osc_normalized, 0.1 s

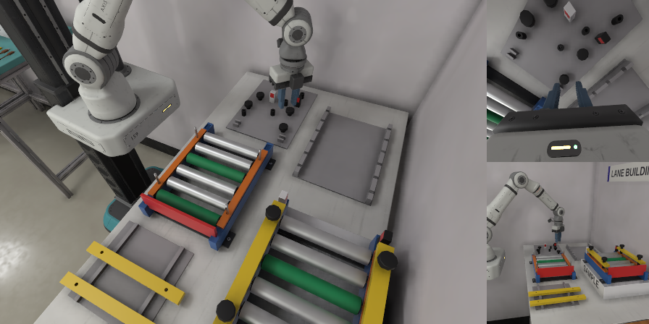R 562 243 969, 0 -1 -100, 65 76 -1, 30. Base. Camera 797 -386 1501, -34 53 -78, 86 51 -3

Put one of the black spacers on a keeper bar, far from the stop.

[-0.012, 0.138, -0.018, -0.003, 0.000, 0.088, 0.45, 0.000, 0.000, 0.000]
